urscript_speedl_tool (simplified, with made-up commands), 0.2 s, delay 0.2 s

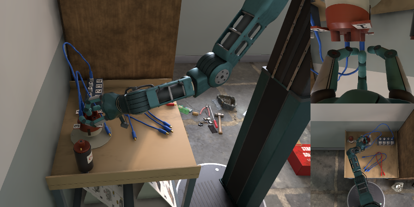R -217 565 661, -92 37 12, -30 -47 -83, 20, tips 0 -18 148, 21 12 152, 12 -7 130. Base. Camera 705, 3 62 79, 100 -5 0

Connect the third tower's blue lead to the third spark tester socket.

speedl(in_tool([-0.001, -0.044, -0.104, 0.27, 0.26, 0.28]), a=5)
rq_move(220)
set_thumb([0.000, 0.000, 0.000])
set_index([0.000, 0.000, 0.000])
set_middle([0.000, 0.000, 0.000])
set_base([0.000, 0.000, 0.00])
